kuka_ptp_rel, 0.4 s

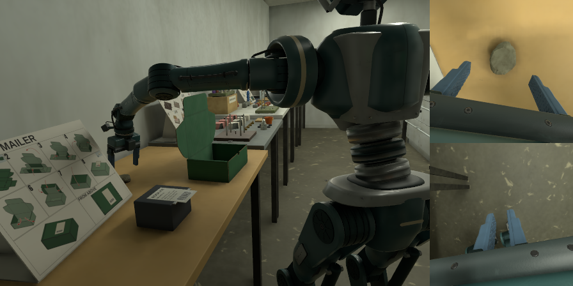R joints 111 55 -123 122 -100 68 -100, 420 -240 135, 20 -5 -98, -22 -98 0, 20. L joints 92 74 -118 52 103 -58 18, 429 689 67, 15 14 -98, 66 -75 0, 95. Torso joints 402. Base. Camera -678 559 393, 95 -19 -24, -21 -98 -6

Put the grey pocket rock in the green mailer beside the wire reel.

L: PTP_REL {A1 -7.45, A2 -5.11, A3 1.66, A4 -9.05, A5 6.88, A6 2.66, A7 -5.35}
L: GRIP(76.3)
